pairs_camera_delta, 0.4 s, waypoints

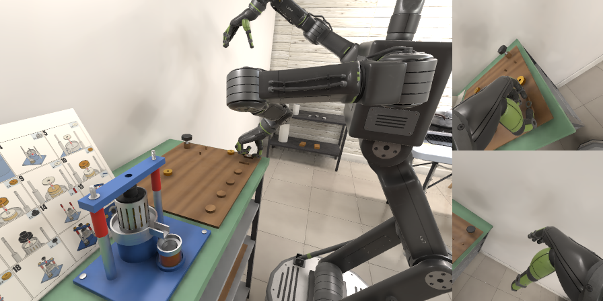R 51 -445 1002, -4 91 41, -93 -18 32, 96, tips 15 -12 123, 21 106 124, 4 106 125, -13 107 122, -28 104 102. L 87 27 938, -4 91 41, 93 18 -32, 14, tips 17 -26 107, 17 -67 107, 6 -44 74, -10 -40 66, -21 -39 60. Base. Camera 416, 4 -91 -41

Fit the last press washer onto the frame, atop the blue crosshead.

R: position x=+0 y=+0 z=+0 rotation rx=+0.1 ry=+0.0 rz=+0.0 | L: position x=+0 y=+1 z=+0 rotation rx=-0.1 ry=+0.1 rz=-0.1 grip=-9 thumb thumb_x=+0 thumb_y=-5 thumb_z=+0 index index_x=+0 index_y=+8 index_z=+1 middle middle_x=+0 middle_y=+0 middle_z=+0 ring ring_x=+0 ring_y=+0 ring_z=+0 little little_x=+0 little_y=+0 little_z=+0 | base forward=+0 left=+0 turn_left=+0.0
